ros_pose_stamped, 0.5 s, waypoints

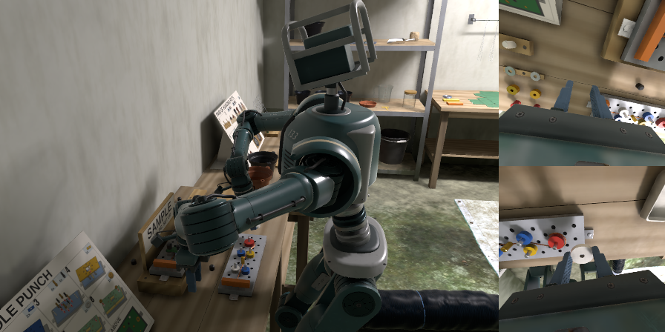R 260 -88 74, -22 -5 -97, 16 -99 1, 38. L 357 242 86, 0 1 -100, 0 -100 -1, 33. Base. Camera 50 1036 781, 17 -90 -40, -98 -18 -2
right_pose: {position: {x: 0.2600, y: -0.0885, z: 0.0741}, orientation: {x: 0.990, y: 0.080, z: -0.111, w: 0.015}}
right_gripper: {position: 0.0380}
left_pose: {position: {x: 0.3570, y: 0.2420, z: 0.0864}, orientation: {x: -1.000, y: 0.001, z: -0.001, w: 0.004}}
left_gripper: {position: 0.0333}
base: {forward: 0.0000, left: 0.0000, turn_left: 0.000}

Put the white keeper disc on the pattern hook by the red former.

right_pose: {position: {x: 0.2702, y: -0.0370, z: 0.0733}, orientation: {x: 0.991, y: 0.080, z: -0.110, w: 0.011}}
right_gripper: {position: 0.0286}
left_pose: {position: {x: 0.3568, y: 0.2420, z: 0.0862}, orientation: {x: -1.000, y: 0.001, z: -0.001, w: 0.003}}
